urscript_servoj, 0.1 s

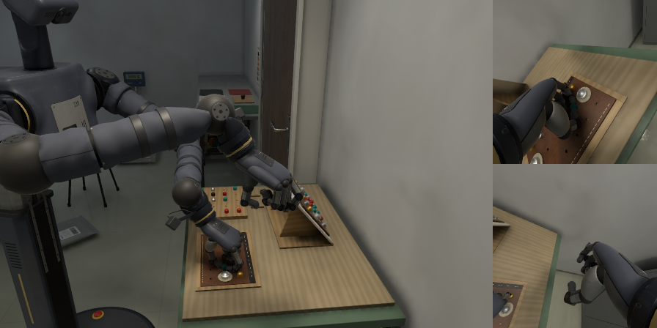R joints 92 37 -83 75 -114 70 -140, 699 -220 255, 0 0 -100, 100 0 0, 28, tips 16 17 107, 16 77 108, 6 43 74, -10 40 66, -21 39 59. L joints 62 -1 -85 71 27 -70 71, 576 -122 12, 1 -1 -100, -99 15 -1, 3, tips 15 -34 106, 20 -59 107, 6 -46 63, -10 -43 56, -22 -41 51. Torso joints 737. Base. Camera 783 -856 625, -19 90 -39, 98 21 1
servoj([1.6100, 0.6507, -1.4400, 1.3169, -1.9839, 1.2252, -2.4382]) # right
rq_move(180) # right
set_thumb([0.016, 0.017, 0.107]) # right
set_index([0.016, 0.077, 0.108]) # right
set_middle([0.006, 0.043, 0.074]) # right
set_ring([-0.010, 0.040, 0.066]) # right
set_little([-0.021, 0.039, 0.059]) # right
servoj([1.0879, -0.0187, -1.4859, 1.2429, 0.4692, -1.2275, 1.2373]) # left
rq_move(248) # left
set_thumb([0.015, -0.034, 0.106]) # left
set_index([0.020, -0.059, 0.107]) # left
set_middle([0.006, -0.046, 0.063]) # left
set_ring([-0.010, -0.043, 0.056]) # left
set_little([-0.022, -0.041, 0.051]) # left
set_torso([0.737])
set_base([0.000, 0.000, 0.0000])

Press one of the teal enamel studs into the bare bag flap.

servoj([1.6117, 0.6495, -1.4398, 1.3165, -1.9836, 1.2272, -2.4380]) # right
set_thumb([0.016, 0.017, 0.106]) # right
set_little([-0.021, 0.039, 0.058]) # right
servoj([1.0916, -0.0161, -1.4808, 1.2480, 0.4823, -1.2474, 1.2288]) # left
rq_move(245) # left
set_thumb([0.015, -0.033, 0.106]) # left
set_index([0.021, -0.060, 0.107]) # left
set_ring([-0.011, -0.042, 0.056]) # left
set_little([-0.021, -0.041, 0.051]) # left
set_base([0.000, 0.000, 0.0001])
